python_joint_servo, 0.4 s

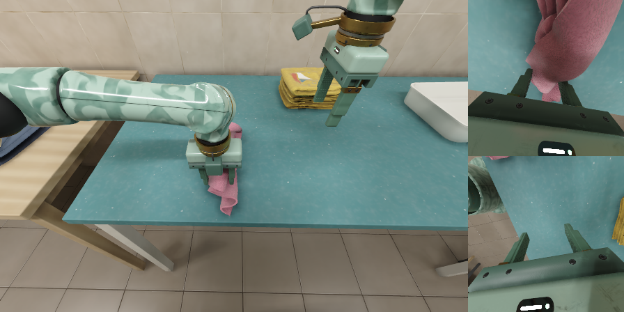R joints 146 35 -118 97 152 -100 -7, 542 -187 205, 1 1 -100, 100 0 1, 71. L joints 112 20 -101 105 122 -95 113, 484 38 34, 0 -2 -100, 1 -100 2, 53. Torso joints 171. Base. Head 0 49. Camera 224 0 419, 66 0 -75, 0 -100 0
right.servo_j([2.557, 0.610, -2.064, 1.686, 2.648, -1.752, -0.121])
right.gripper.move(0.071)
left.servo_j([1.963, 0.347, -1.759, 1.831, 2.123, -1.656, 1.975])
left.gripper.move(0.053)
torso.move(0.171)
base.move(0.000, 0.000, 0.000)
head.move(-0.001, 0.851)

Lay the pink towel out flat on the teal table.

left.servo_j([1.963, 0.342, -1.765, 1.828, 2.121, -1.659, 1.978])
left.gripper.move(0.047)
head.move(-0.002, 0.851)
